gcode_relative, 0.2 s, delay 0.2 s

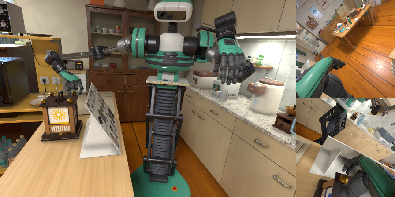R 249 -546 1064, 0 0 -100, -4 100 0, 36, tips 15 21 124, 24 72 125, 7 72 125, -10 40 66, -21 40 59. L 535 167 1268, 0 0 -100, -100 0 0, 96, tips 15 12 123, 21 -106 124, 4 -106 125, -13 -107 122, -28 -104 102. Base. Camera 1145 -35 1367, -95 -8 -32, -10 99 6

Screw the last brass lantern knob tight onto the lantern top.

T1 G91 G1 X0.5 Y0.2 Z-0.2 A0.0 B-0.1 C4.0 S32.6
T1 M100 (thumb) 0.5 2.5 0.0
T1 M100 (index) 0.0 -2.0 0.0
T1 M100 (middle) 0.0 -3.1 0.0
